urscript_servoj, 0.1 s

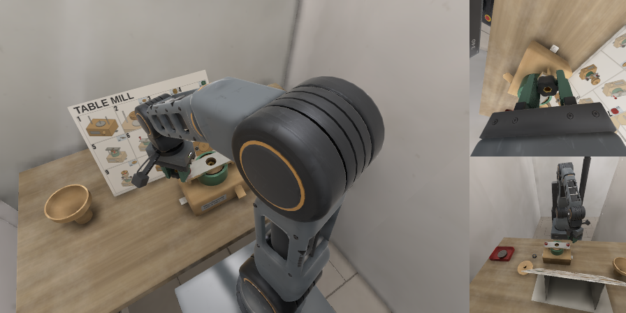R joints -13 0 123 0 58 -120, 390 76 179, 0 0 -100, 73 68 0, 31. Torso joints 488. Base. Camera 7 127 662, 56 -33 -76, -51 -86 0
servoj([-0.2261, -0.0083, 2.1394, -0.0014, 1.0095, -2.0967])
rq_move(170)
set_torso([0.488])
set_base([0.000, 0.000, 0.0000])

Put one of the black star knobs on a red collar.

servoj([-0.1818, -0.0029, 2.0886, -0.0009, 1.0548, -2.5252])
rq_move(252)
set_base([0.000, 0.000, -0.0006])
